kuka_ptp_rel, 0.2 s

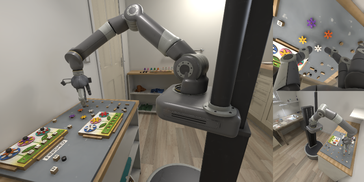R joints 12 47 40 88 -52 68 59, 649 162 95, -1 0 -100, 76 -65 -1, 39, tips 0 -32 176, 30 124 157, 0 30 178, -30 123 158. Torso joints 725. Base. Camera -38 593 401, 52 -79 -32, -84 -54 -5

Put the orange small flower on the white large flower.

PTP_REL {A1 -2.24, A2 4.53, A3 -0.99, A4 -7.82, A5 -1.85, A6 3.47, A7 -2.99}
GRIP(39.8)
